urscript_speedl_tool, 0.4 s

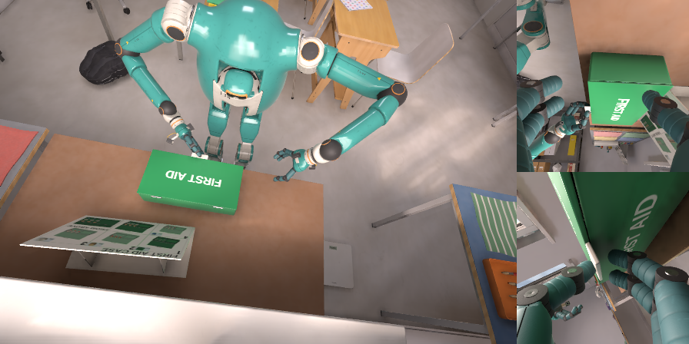R -88 936 520, 63 30 -72, 4 91 41, 12, tips 0 -16 146, 12 13 147, -12 13 146. L 235 829 430, -57 82 6, -11 0 -99, 80, tips 0 49 146, 12 -48 147, -12 -48 147. Base. Camera 1028, 17 89 43, 98 -18 0

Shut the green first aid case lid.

speedl(in_tool([-0.001, 0.003, -0.040, -0.01, 0.01, -0.02]), a=5) # right
rq_move(213) # right
set_thumb([0.000, -0.020, -0.001]) # right
set_index([0.000, 0.016, 0.000]) # right
set_middle([0.000, 0.016, 0.000]) # right
speedl(in_tool([0.000, 0.000, 0.000, 0.00, 0.00, 0.00]), a=5) # left
rq_move(93) # left
set_thumb([0.000, 0.000, 0.000]) # left
set_index([0.000, 0.000, 0.000]) # left
set_middle([0.000, 0.000, 0.000]) # left
set_base([0.000, 0.000, 0.000])
